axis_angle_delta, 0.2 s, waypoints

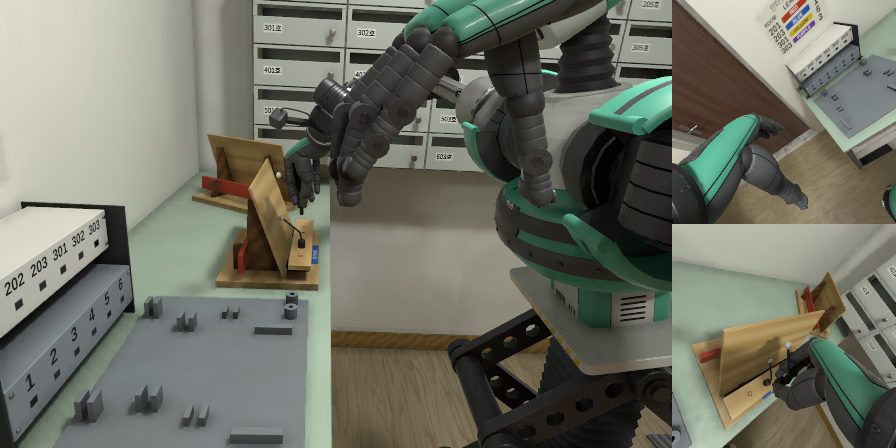R 455 -268 162, -4 0 -100, 56 -83 -2, 7, tips 16 34 124, 21 56 126, 3 56 126, -13 50 122, -27 52 109. L 315 344 355, -1 0 -100, -100 -1 1, 96, tips 15 12 123, 21 -106 124, 4 -106 125, -13 -107 122, -28 -104 102. Base. Camera 382 631 423, 0 -95 -32, -100 -2 5

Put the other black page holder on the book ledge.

right position: 0.0 -5.5 -0.6; rotation: -0.14 -0.38 0.91 1.4; gripper: 0.0; thumb: 0.0 1.5 -0.5; index: -0.1 -1.0 -0.4; middle: 0.1 -0.7 -0.3; ring: 0.0 0.0 0.0; little: -0.1 0.1 0.0
left position: 0.0 0.0 0.0; rotation: 0.92 0.29 0.25 0.1
base: 0.0 0.0 0.0
